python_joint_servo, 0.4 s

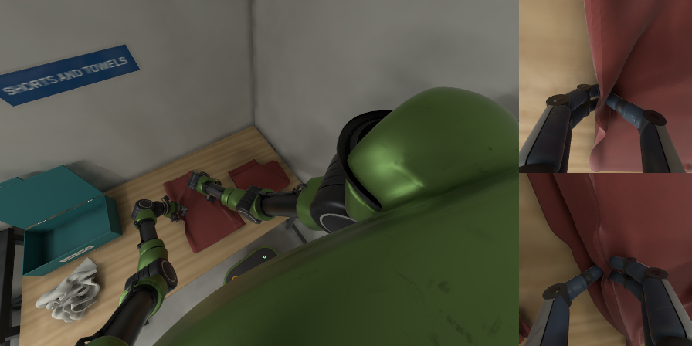R joints -24 26 46 -28 -87 -60, 548 -45 18, 0 16 -99, 2 99 16, 8, tips 0 -12 143, 12 13 145, -12 13 145. L joints 2 19 54 43 -81 75, 555 155 18, 0 -5 -100, -6 -100 5, 0, tips 0 7 141, 12 -9 144, -12 -10 145. Torso joints 770. Base. Head -35 60. Camera 88 -37 959, 41 -29 -87, -57 -82 0
right.servo_j([-0.422, 0.452, 0.808, -0.481, -1.511, -1.040])
right.gripper.move(0.008)
right.move_thumb(0.000, -0.012, 0.143)
right.move_index(0.012, 0.013, 0.145)
right.move_middle(-0.012, 0.013, 0.145)
left.servo_j([0.033, 0.339, 0.945, 0.755, -1.420, 1.310])
left.gripper.move(0.000)
left.move_thumb(0.000, 0.007, 0.141)
left.move_index(0.012, -0.009, 0.144)
left.move_middle(-0.012, -0.010, 0.145)
torso.move(0.770)
base.move(0.000, 0.000, 0.000)
head.move(-0.609, 1.047)

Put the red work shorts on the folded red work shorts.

right.servo_j([-0.407, 0.436, 0.836, -0.431, -1.489, -1.064])
right.gripper.move(0.000)
right.move_thumb(0.000, 0.011, 0.130)
right.move_index(0.012, -0.007, 0.136)
right.move_middle(-0.012, -0.008, 0.137)
left.servo_j([0.032, 0.341, 0.941, 0.756, -1.419, 1.309])
left.move_thumb(0.000, -0.011, 0.130)
left.move_index(0.012, 0.009, 0.136)
left.move_middle(-0.012, 0.009, 0.136)
head.move(-0.608, 1.047)
